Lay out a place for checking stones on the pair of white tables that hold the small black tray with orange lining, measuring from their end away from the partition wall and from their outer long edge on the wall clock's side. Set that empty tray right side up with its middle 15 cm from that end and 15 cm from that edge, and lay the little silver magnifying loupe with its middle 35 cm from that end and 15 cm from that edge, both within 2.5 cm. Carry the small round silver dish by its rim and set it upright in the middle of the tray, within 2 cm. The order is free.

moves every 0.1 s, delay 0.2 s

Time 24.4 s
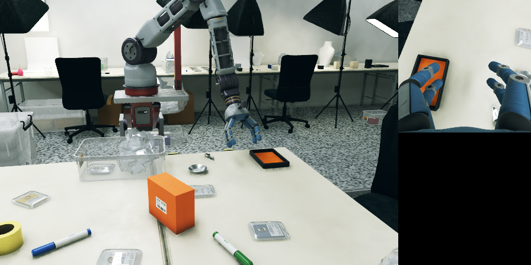C518 R539601548524581446408500460092t518445647i518554647m482554647r482446647e499460598

R448507483499488499500t500503500i500503500r500496500
R449510483499489499500m500501500
R453513485499490499500
R459515486499492500500
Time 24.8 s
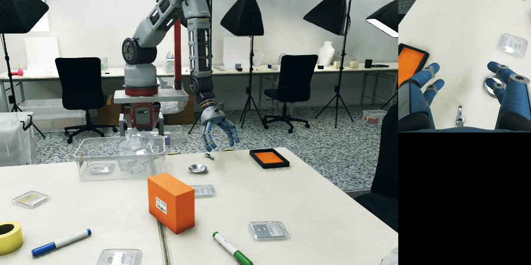C518 R515603540535579450418501443089t518447647i518552647m482552647r482448647e482460579

R467516489499494500500
R474515492499496500500
R485510495
hold
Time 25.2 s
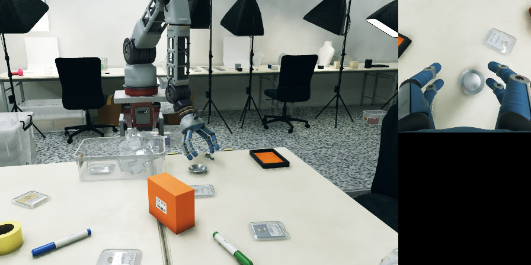C518 R501608535540579453424500435088t518448647i518552647m482552647r482448647e473464569

hold
R500500500
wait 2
R502507498i500499500
R505514495t500505500i500493500m500494500r500506500
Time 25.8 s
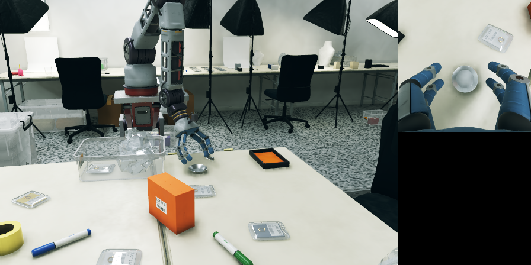C518 R497611534541578453425500434088t518448647i518552647m482552647r482448647e470467565

R505518495t500501500i500499500m500499500r500501500
R504517496t500502500i500497500m500497500r500502500
R502515498t500506500i500491500m500491500r500509500
R501512499t500501500i500499500m500499500r500501500
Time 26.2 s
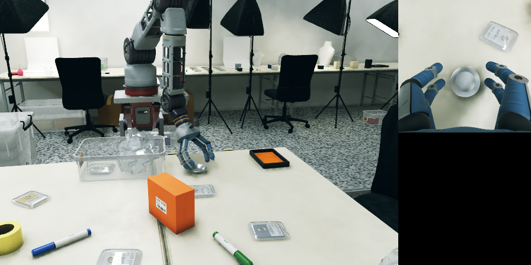C518 R498616532541578453425500434082t518450647i518549647m482549647r482450647e472472563

R500506500t500503500i500494500m500494500r500506500
Rt500498500i500505500m500504500r500497500
Ri500504500
Rt500500499i500498500m500499500r500501500
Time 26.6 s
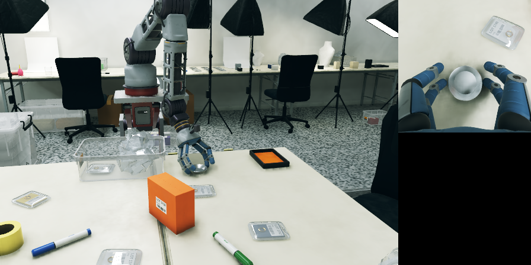C518 R499620532541578453425500434074t518453647i518544647m482544647r482455647e473476561

Rt500504500m500496500r500504500
Rt500508500m500492500r500508500
Rt500505500i500495500m500495500r500504500
Rt500504500i500495500m500495500r500505500
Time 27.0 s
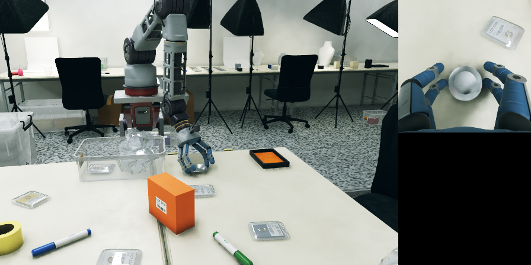C518 R499620532541578453425500434070t518456647i518543647m482543647r482457647e473476561

Rt500500499i500499500m500499500r500501500
Rt500504499i500495499m500494499r500507499
Rt500509499i500488498m500486498r500514498
Rt500514498i500481496m500478496r500522496
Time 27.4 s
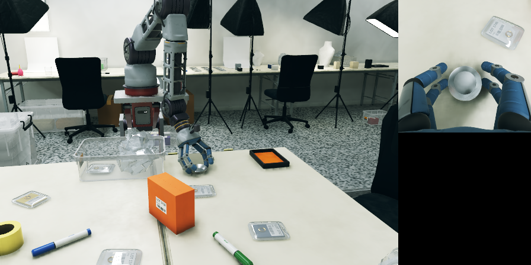C518 R499620532541578453425500434063t518460646i518539647m482541647r482459647e473476561

Ri500485497
Rt500495501i500508502m500503501r500497501
Rm500507501r500493501
Rm500512502r500488502
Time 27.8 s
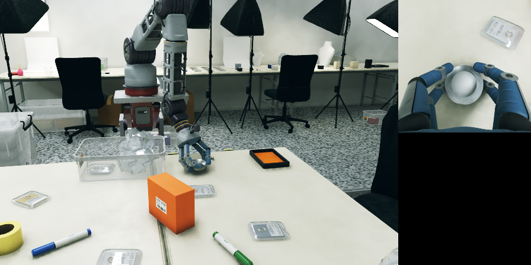C518 R499620532541578453425500434037t518471645i518524644m482526645r482474645e473476561

Rm500505500r500495500
hold
hold
R501500501t500497500i500503500m500503500r500497500
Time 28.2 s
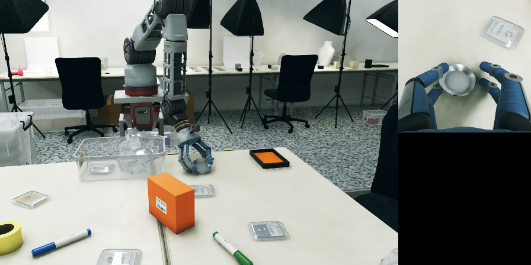C518 R499620532541578453425500434058t518463646i518537647m482537646r482463647e473476561

R503500502t500493500i500507500m500506500r500494500
R504500502t500490500i500510500m500509500r500491500
R504499503t500489500i500511500m500511500r500489500
R504499503t500491500i500509500m500510500r500490500
R504499503
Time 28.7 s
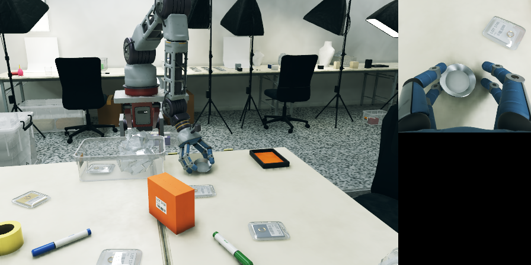C518 R500620532541578453425500434073t518455647i518544647m482544647r482456647e475476562

R503500502m500503500r500497500
R502499502
hold
R501500501
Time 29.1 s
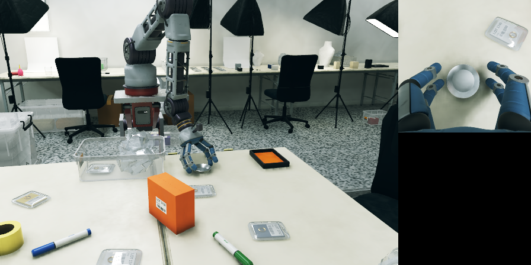C518 R501620533541578453425500434087t518448647i518551647m482552647r482448647e476476563

hold
hold
hold
R501500499t500503500i500498500m500497500r500503500
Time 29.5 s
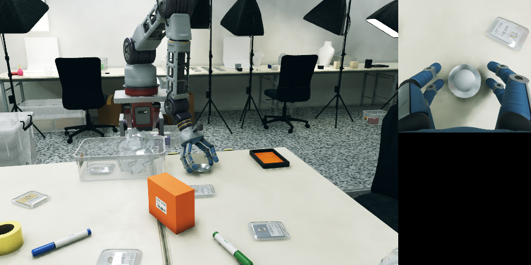C518 R501620534541578453425500434087t518448647i518551647m482552647r482448647e476476563

R503500498t500506500i500496500m500495500r500505500
Rt500503500i500500499m500499500r500501500
R502500499t500502500i500498500m500497500r500503500
Ri500497500m500496500r500504500
Rt500504500i500491500m500490500r500510500
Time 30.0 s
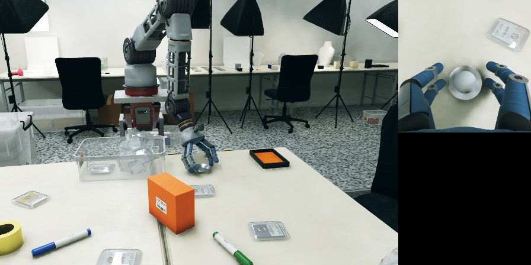C518 R502620533541578453425500434081t518452647i518549647m482549647r482451647e477476563

Rt500501500i500498500m500498500r500502500
Rt500503500i500497500m500497500r500503500
Rt500502500i500496500m500497500r500503500
Rt500504500m500496500r500504500
Rt500505500i500496500m500499500r500501500
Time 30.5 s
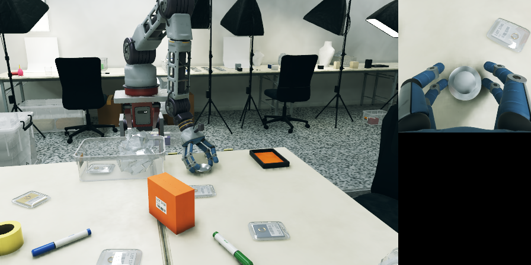C518 R502620533541578453425500434072t518456647i518543647m482543647r482457647e477476563

Rt500502500i500497500m500496500r500504500
Rt500505500i500492499m500490499r500510499
Rt500507499i500488498m500485498r500515498
hold
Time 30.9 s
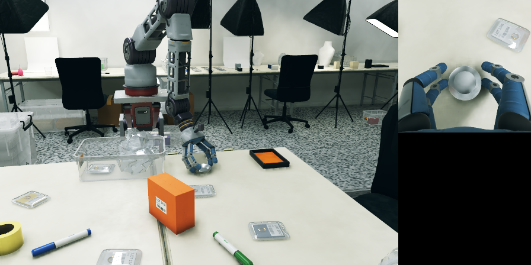C518 R502620533541578453425500434062t518460647i518538647m482542647r482458647e477476563

Rt500498500i500506501m500498500r500502500
hold
Ri500509501
Rm500496500r500504500
